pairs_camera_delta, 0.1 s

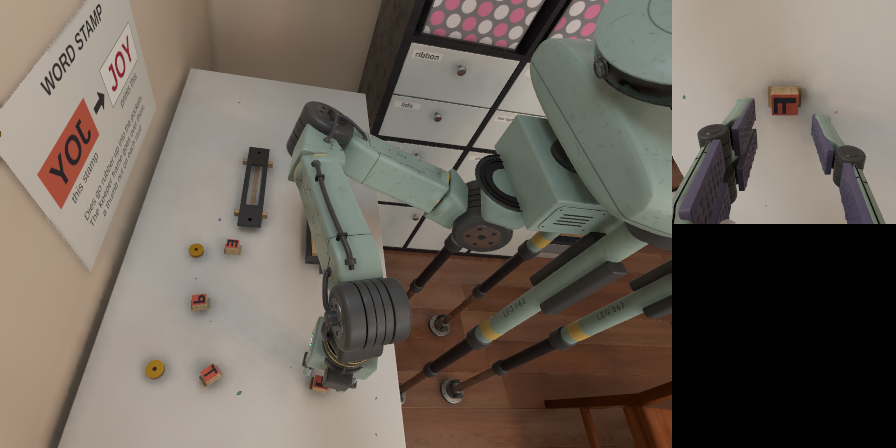R -14 231 577, -19 56 80, -96 -26 -5, 44. Base. Camera 658, 18 -57 -80

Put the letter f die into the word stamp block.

position x=-1 y=-1 z=+0 rotation rx=-0.2 ry=-0.3 rz=+0.0 | base forward=+0 left=+0 turn_left=+0.0
